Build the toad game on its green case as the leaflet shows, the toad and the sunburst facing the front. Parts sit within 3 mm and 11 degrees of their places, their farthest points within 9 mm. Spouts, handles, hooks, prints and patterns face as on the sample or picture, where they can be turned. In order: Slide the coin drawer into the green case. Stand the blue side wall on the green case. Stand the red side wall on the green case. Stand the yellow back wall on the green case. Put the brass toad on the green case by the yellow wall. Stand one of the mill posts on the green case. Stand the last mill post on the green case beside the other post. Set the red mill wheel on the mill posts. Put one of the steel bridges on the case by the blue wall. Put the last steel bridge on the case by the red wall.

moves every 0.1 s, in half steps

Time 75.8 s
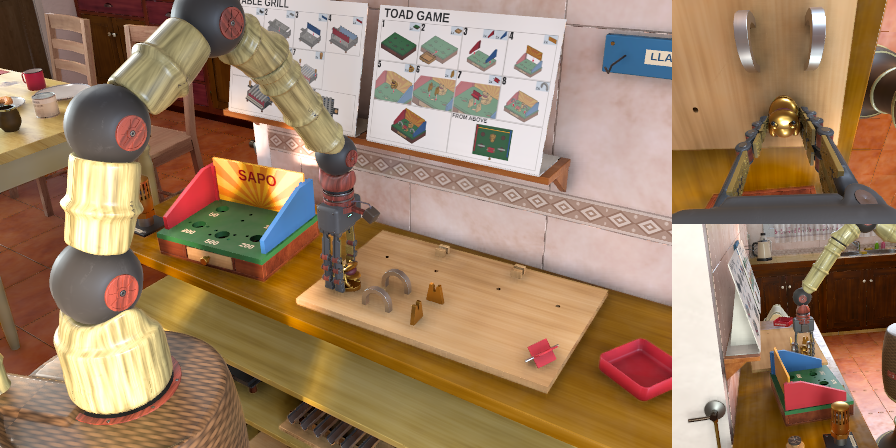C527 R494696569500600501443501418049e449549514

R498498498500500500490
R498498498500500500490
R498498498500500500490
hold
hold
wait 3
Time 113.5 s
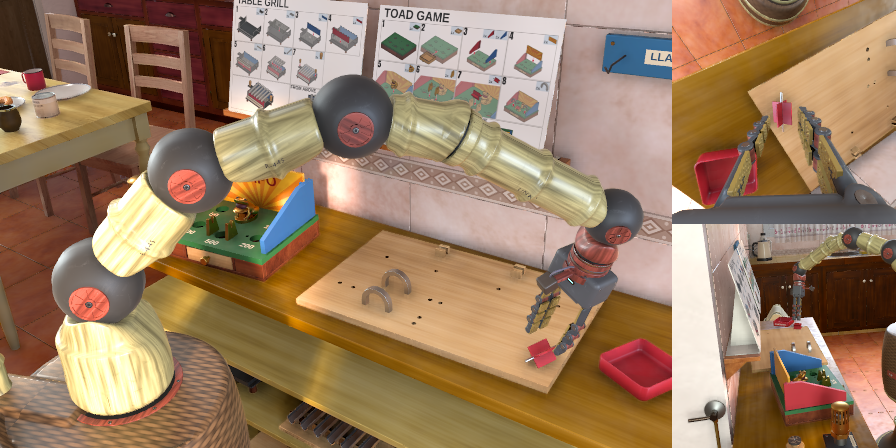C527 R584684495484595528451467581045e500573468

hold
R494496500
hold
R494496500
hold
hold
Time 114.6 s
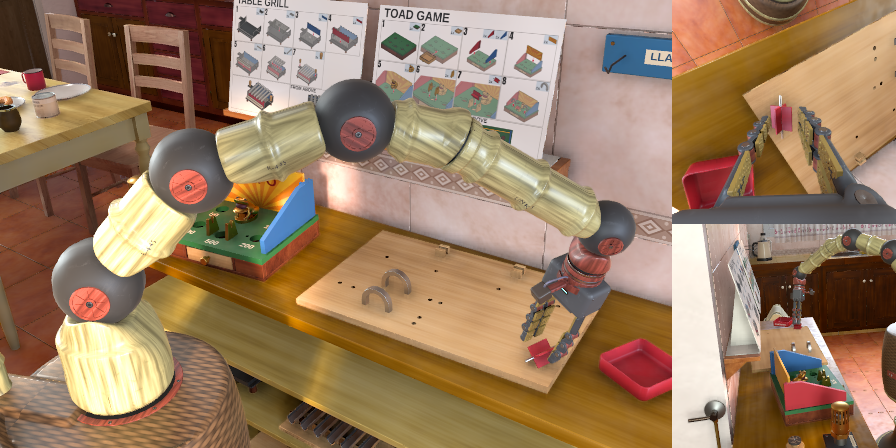C527 R582691497483595528451467581045e501575470

R494512504
R496504502
hold
R498496498
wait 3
R498496500500500500481
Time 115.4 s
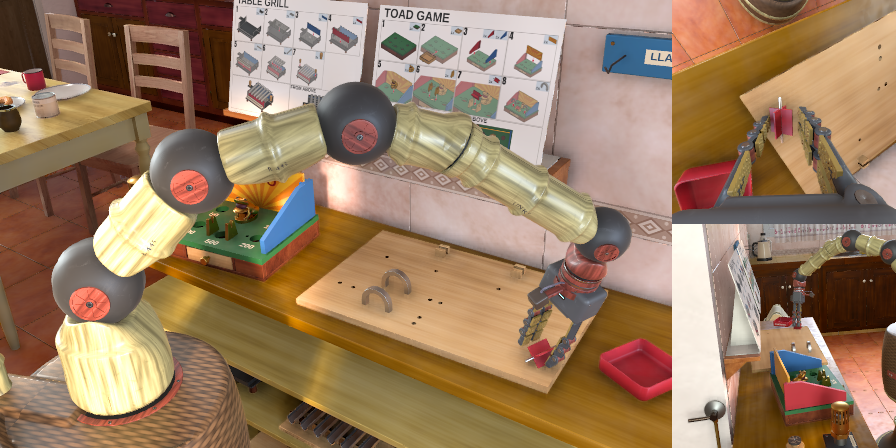C527 R582693497484595528451467581045e501576470

hold
hold
hold
hold
hold
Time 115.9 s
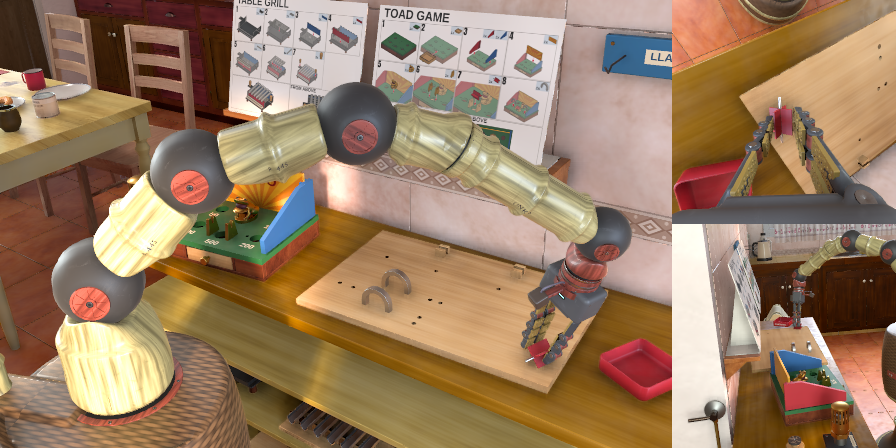C527 R582693498483595528451467581028e501576470

hold
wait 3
R498486498
R496474500
R485464509500498498500
R469462524500494496500
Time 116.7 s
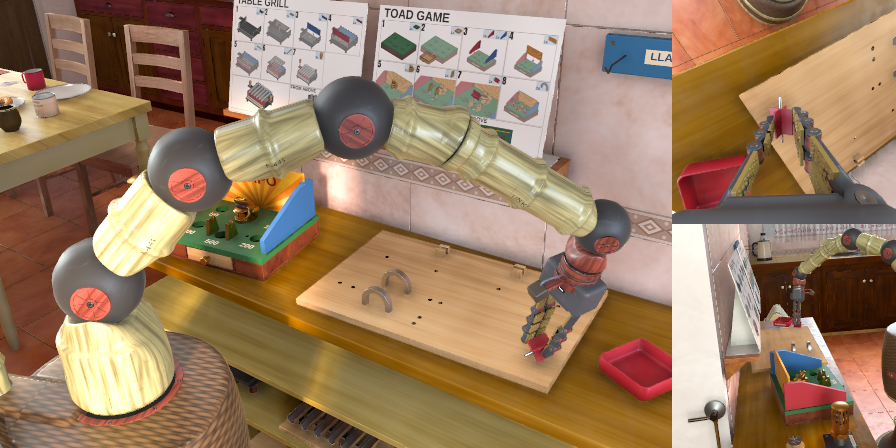C527 R581689498484595528451468581028e500573470

R448462543502486492500
R429468556507476488500
R419472564507470484500
R414476566507468484500
R413476564507466484500
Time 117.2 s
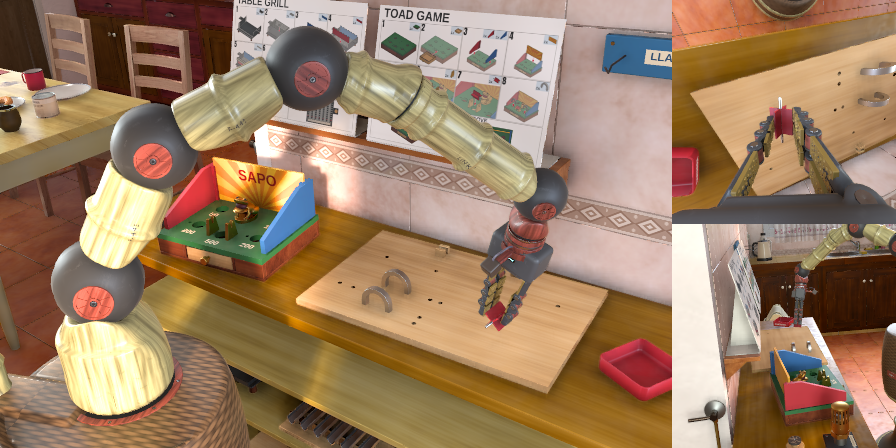C527 R563682514489595529431472567028e484557477

R413478564507466484500
R411480561505468484500
R411480561505468484500
R411480561505468484500
R409480561505468484500
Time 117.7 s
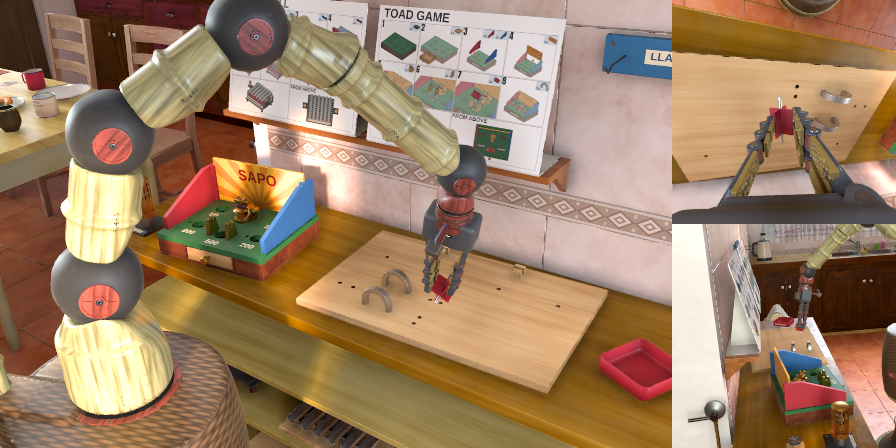C527 R539677531495595531410482541028e466545483

R409480559505466484500
R409478559505466484500
R409480559503468484500
R407480557503468482500
R407480557503466482500
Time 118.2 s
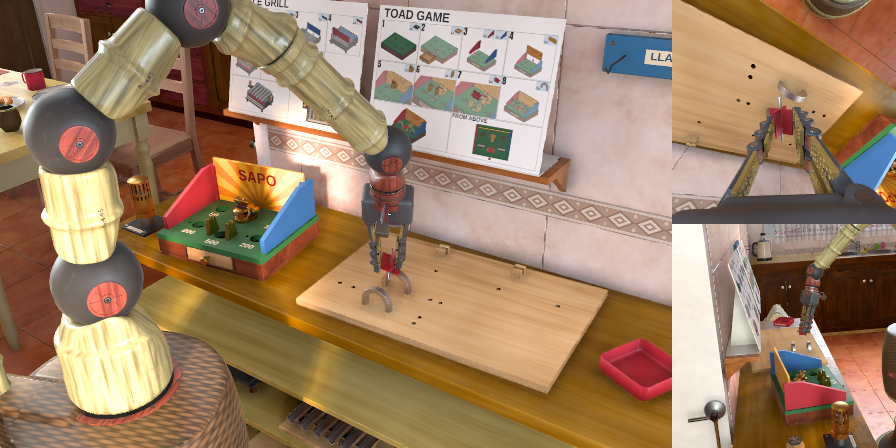C527 R515673548502595532401498511028e447537485

R407478557503466484500
R407480557501468484500
R409482557501468482500
R407482557501468482500
R407482557501468484500
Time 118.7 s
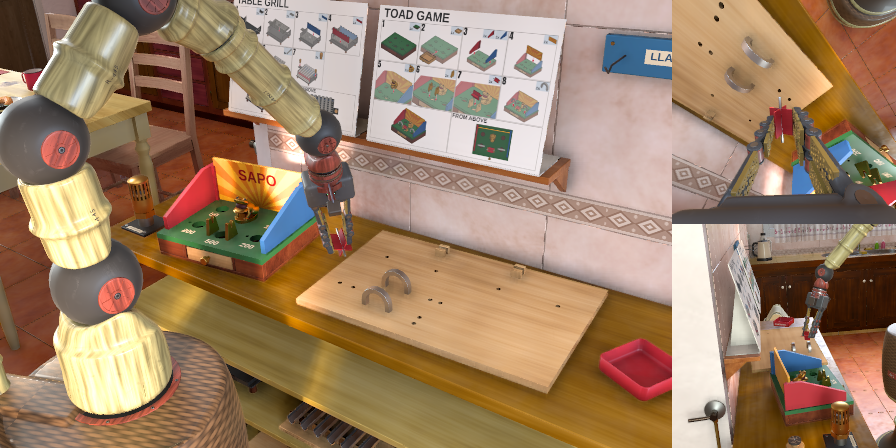C527 R490669564508594534403515481028e430533486

R407482557501468484500
R407482557501466482500
R407482559499466482500
R409484559499468482500
R409486559499468482500
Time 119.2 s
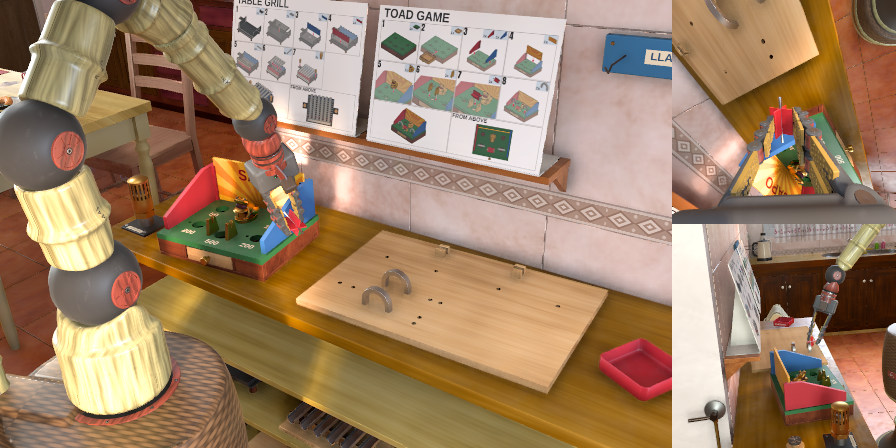C527 R467665579513592536416530455028e420530487

R407488557497468484500
R409488559497468484500
R409492559497468482500e476502537
R409496559497468482500
R409498559497470482500
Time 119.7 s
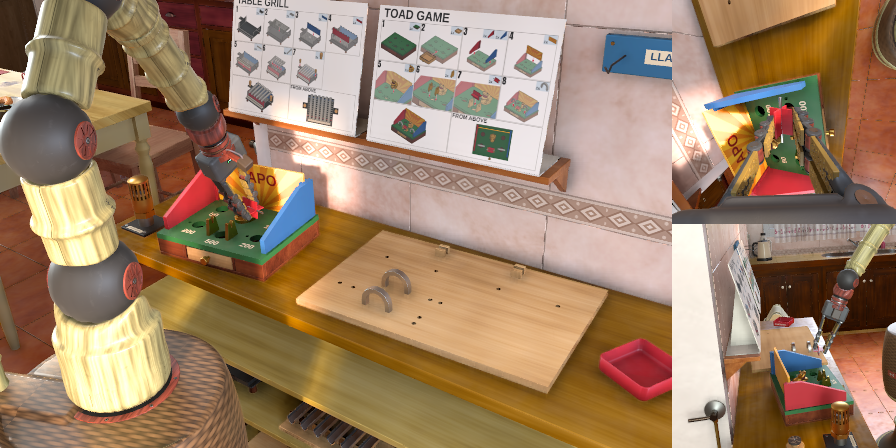C527 R440663597520591537442542430028e412531494

R415506554497476486500
R425510548498482492500
R446518537
R465526524
R483524511
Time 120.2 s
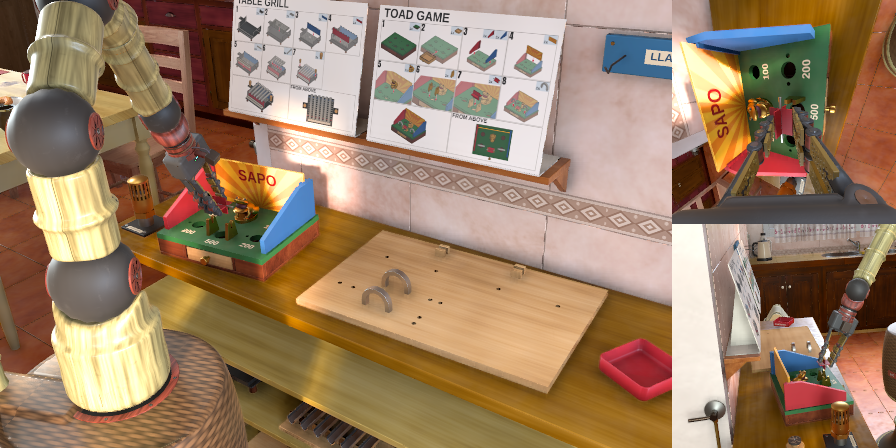C527 R421668610522590538455544422028e406536504

R496518502502500500500
hold
hold
hold
hold
R502498498
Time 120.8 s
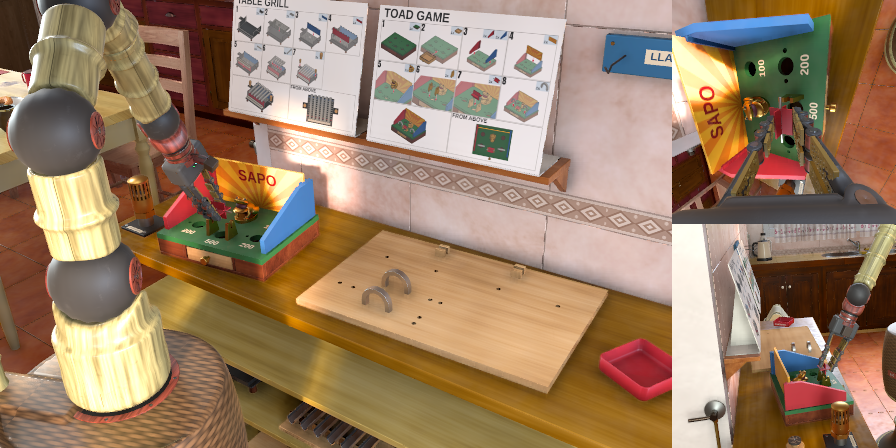C527 R421670610522590539455544423028e406538506

R504498498
hold
R504496496
hold
hold
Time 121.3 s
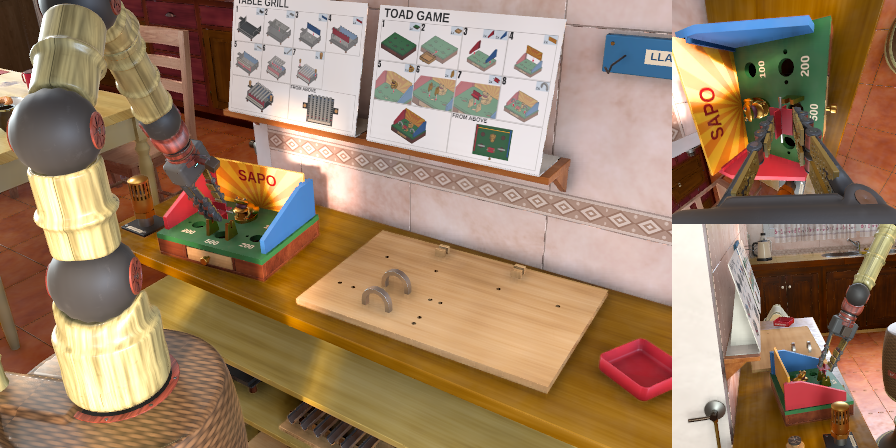C527 R421671610522590539455544423028e406538506

R500504498498500502500
R500512498
R502520498498500502500
R502522496
R502522496
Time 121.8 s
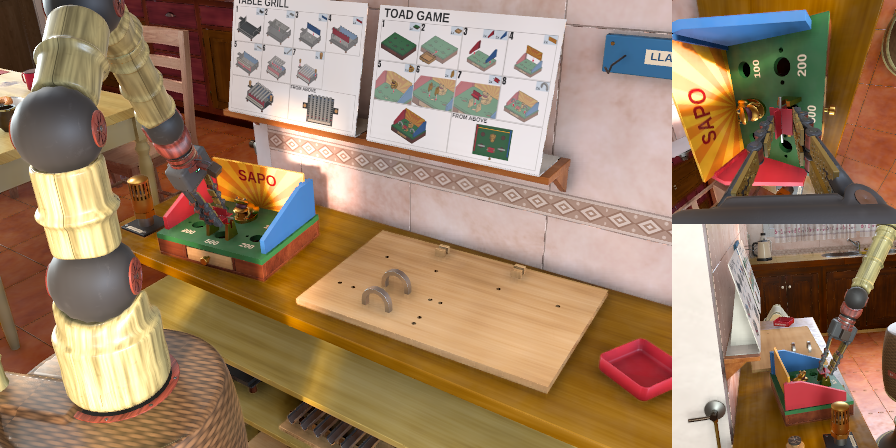C527 R421674610521590537454543422028e407539509

R500522496
R500518498
R500512498
R502504498
hold
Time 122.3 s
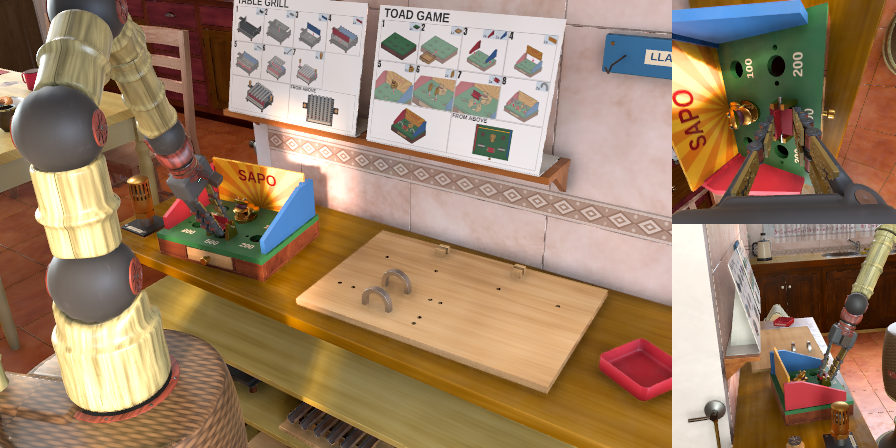C527 R421680610521590537454543422028e407542511

hold
hold
R500498498500500500511
hold
hold
hold
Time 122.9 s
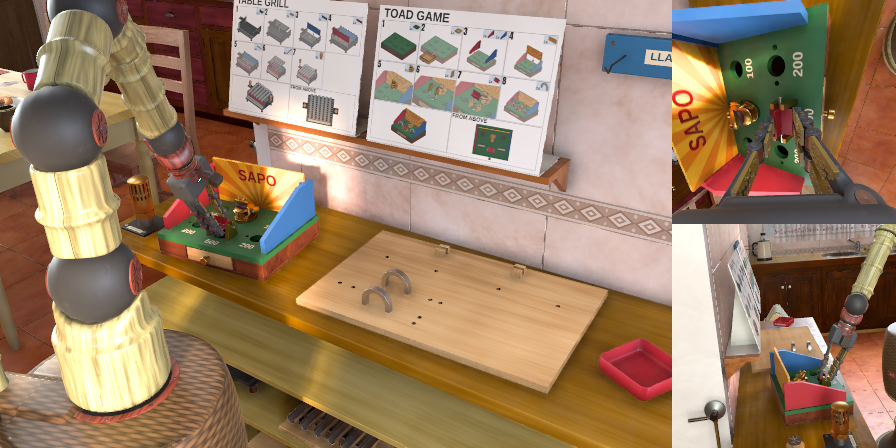C527 R421680610521590537454543422028e407542511

hold
hold
hold
hold
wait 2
R498484492
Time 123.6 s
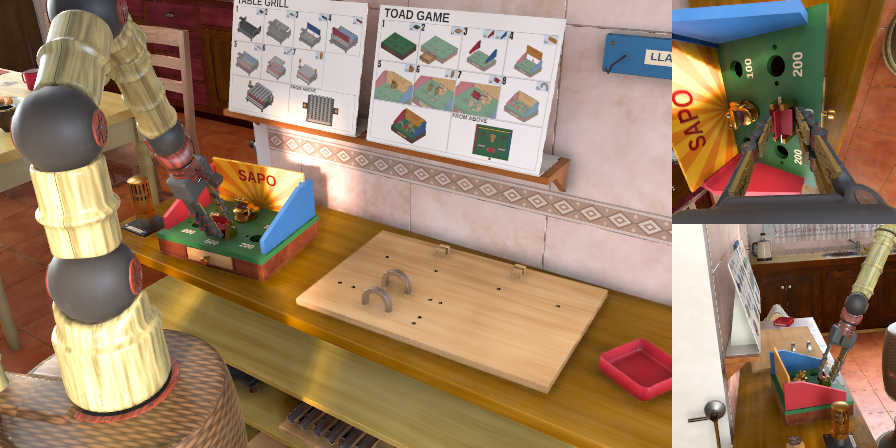C527 R421680610521591537454543422039e407542511

R497472486
R497458480
R501450474
R522456461
R549468448
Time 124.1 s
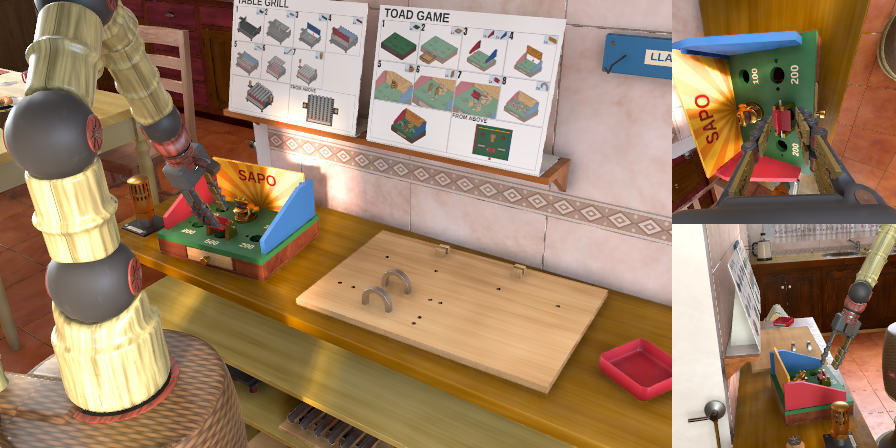C527 R424670603521590537455543422039e407536502

R573480438498500502500
R586488434494500504500
R592494435490502505500
R593500437485504509500
R595502437481506511500
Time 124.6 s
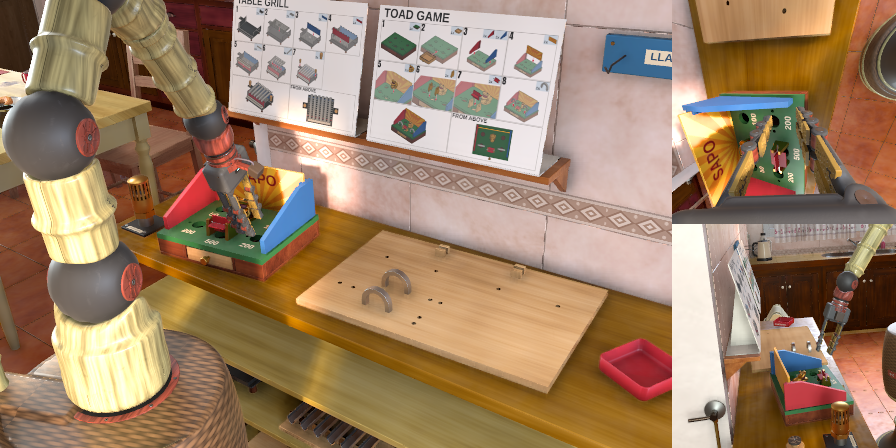C527 R447668586516594530451533420039e415529494

R597504437482506509500
R597506439482504509500
R597506439482504509500
R597506441482504509500
R597506441482504509500
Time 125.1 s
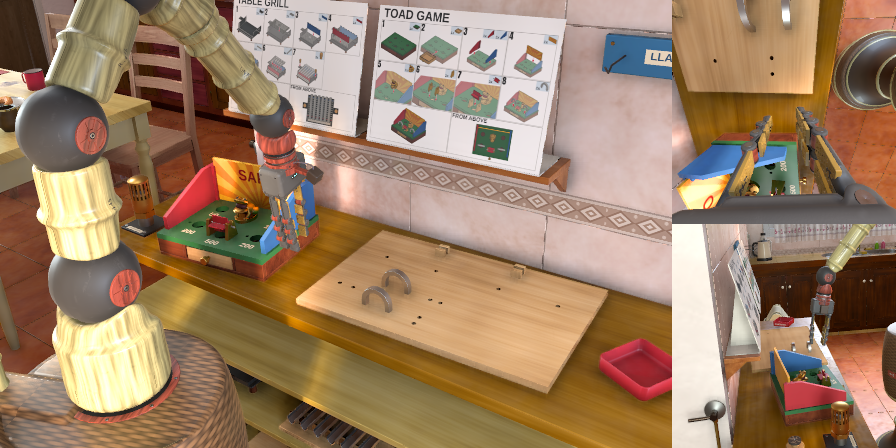C527 R470670571508599515446517417039e427529496

R599506441482506509500
R597506439482506509500
R597508439484504507500
R595510441490502503500
R587514442494500500500
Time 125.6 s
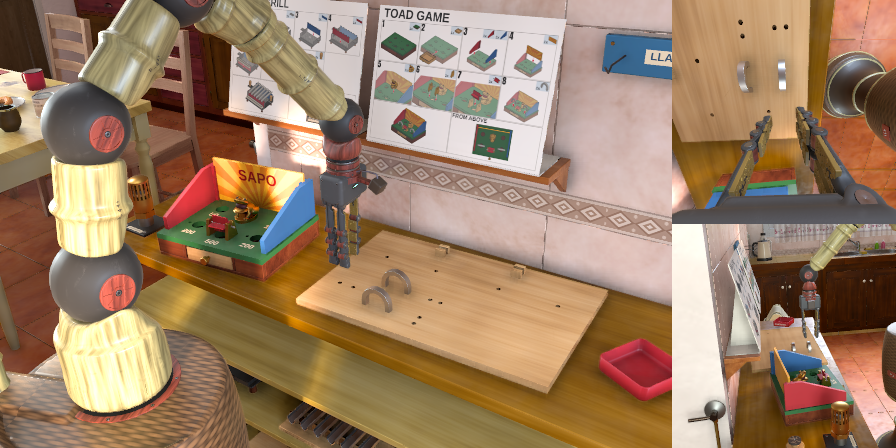C527 R499673554499600502443501418039e442534498

R579516446
R560522459
R540526472
R519526487
R506518496
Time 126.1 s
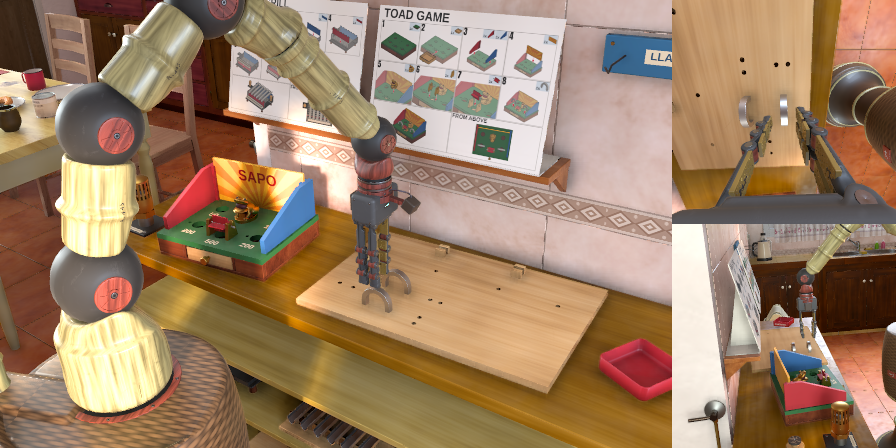C527 R511680546499600501443500418039e452538498

R498508500
hold
hold
hold
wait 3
R494496498
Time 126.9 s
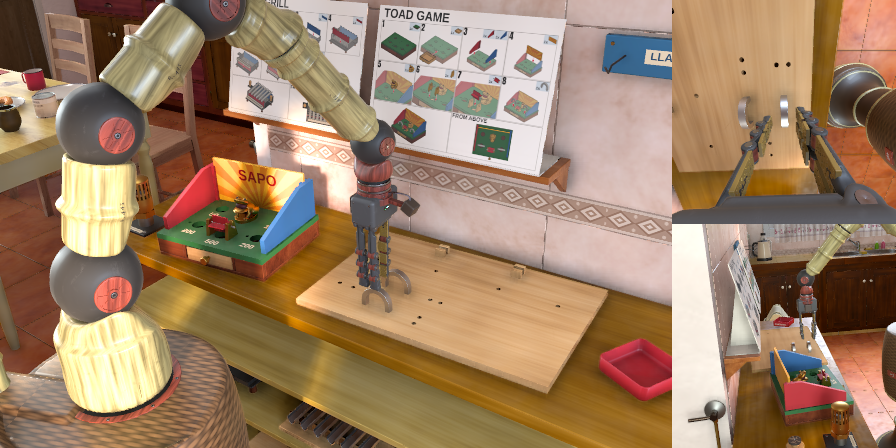C527 R511681546500600500443500418039e452539498

hold
hold
R498498500
hold
R498504500
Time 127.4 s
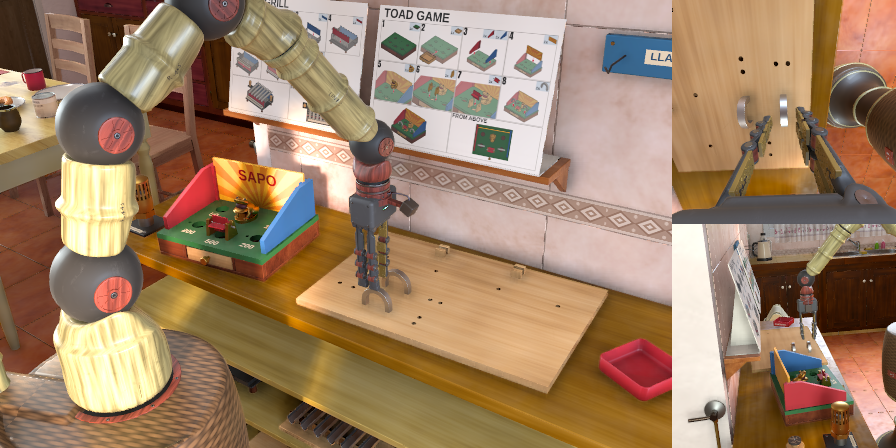C527 R511681546500600500443500418039e452539498

R498518498
R496532498
R496536500
R498530500
R498522498
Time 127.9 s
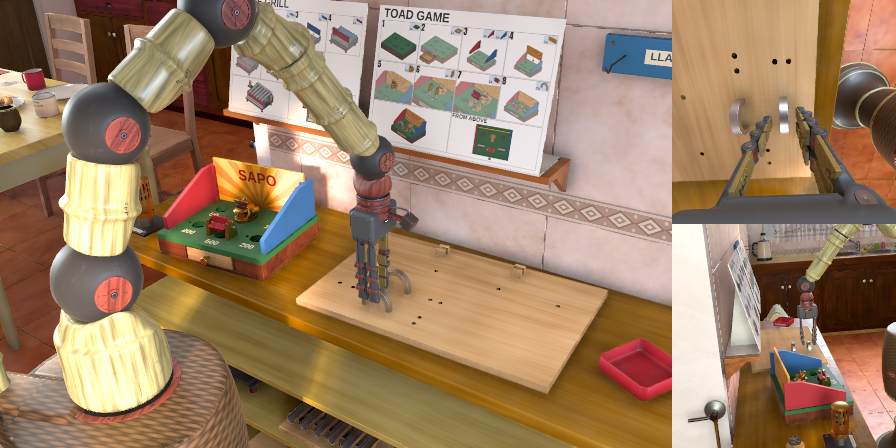C527 R511688546500600500443500418039e456543501

R498512498
hold
R496498498
hold
hold
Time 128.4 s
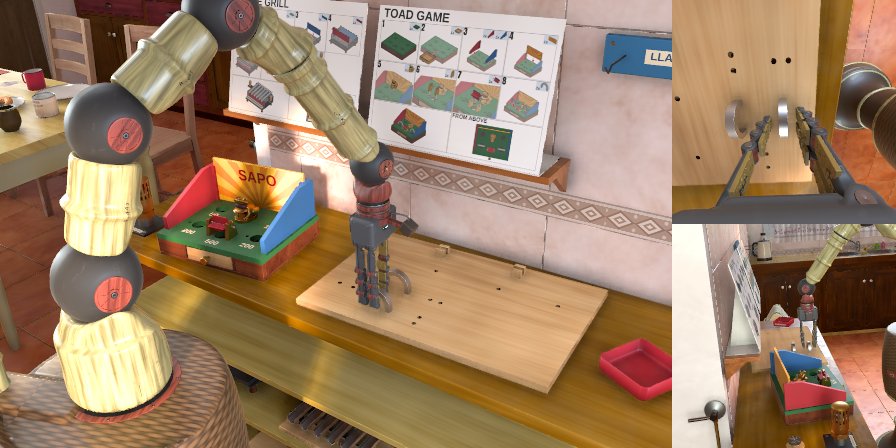C527 R510691546500600500443500418039e456544502

R498496500500500500461
hold
R498498500
R498498498
hold
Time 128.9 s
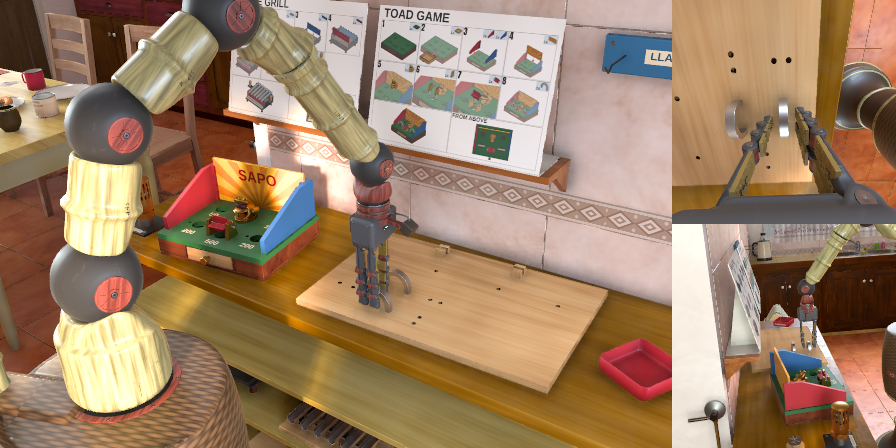C527 R511691546500600500443500418034e457544502

hold
hold
hold
hold
hold
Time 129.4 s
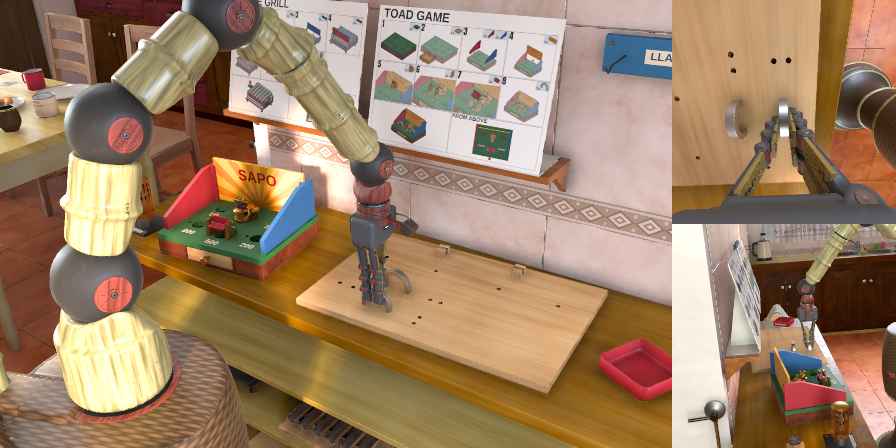C527 R511691546500600500443500418013e457544502

hold
hold
hold
hold
R498486500
R498472500
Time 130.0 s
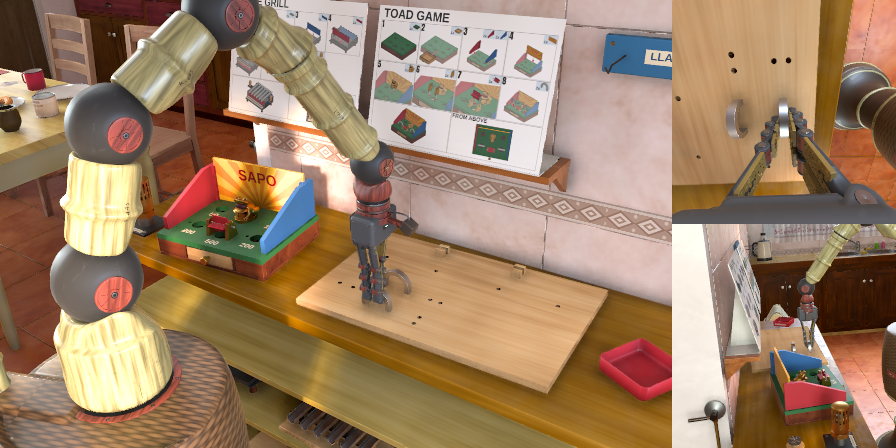C527 R511690546500600500443500418012e456543502

R496450502
R490434507
R469428520
R448432535500498500500
R431442546
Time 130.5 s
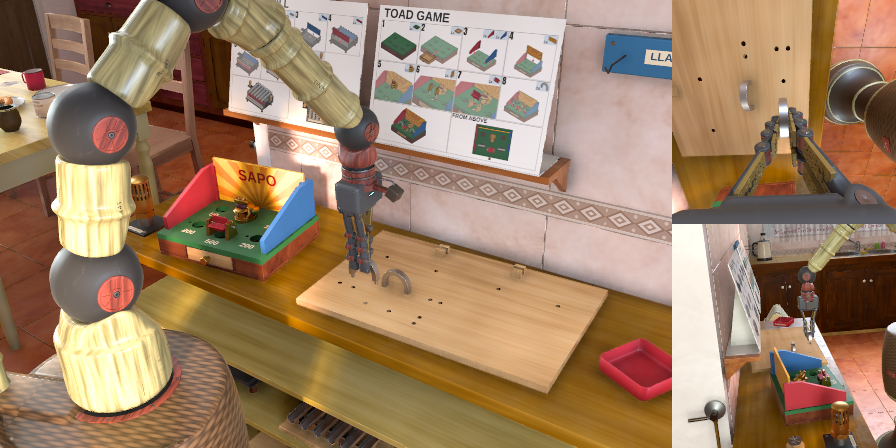C527 R503674552501600500443501418012e447536498

R423448552500496500500
R419454554
R415458556502498502500
R413464556502496502500
R413464556
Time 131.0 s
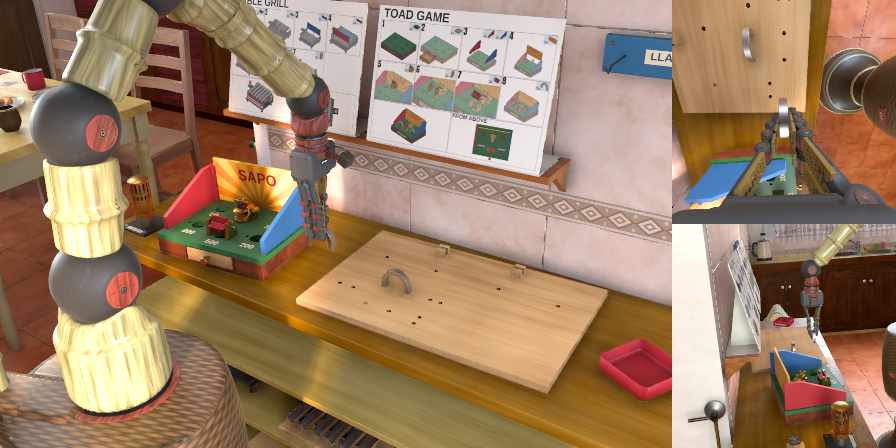C527 R483664565501600501445501416012e433531498

R413468558500496502500
R415472560
R415476562
R415480564502498502500
R416486568502496502500
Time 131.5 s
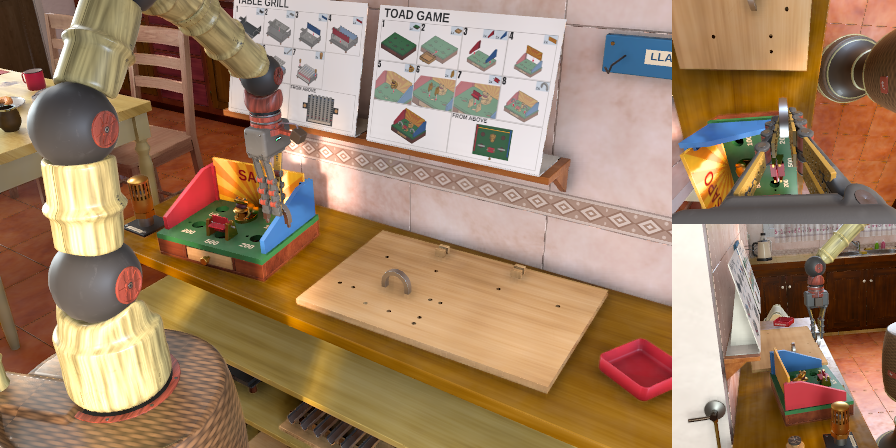C527 R457657584501600500448501415012e424530502

R420496570502496502500
R430510572
R442524571502498502500
R465542562
R485556551502498500500
